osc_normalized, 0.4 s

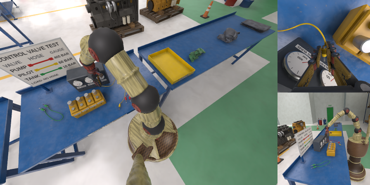R 632 17 109, 3 4 -100, -34 94 3, 14. Base. Camera 24 142 823, 33 -37 -87, -74 -67 0

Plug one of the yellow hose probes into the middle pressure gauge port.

[0.124, 0.298, -0.027, -0.013, -0.021, -0.446, 1.00, 0.000, 0.000, 0.000]
